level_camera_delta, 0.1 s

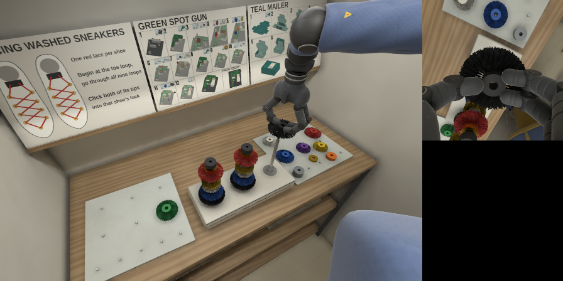R 240 471 570, 1 100 1, 74 0 -67, 22, tips 0 -24 158, 15 21 160, -15 21 160. Base. Camera 1542, -2 68 73, 100 2 0

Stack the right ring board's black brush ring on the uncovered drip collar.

R487502479499500500485t500504499i500495498m500495498 B500500500
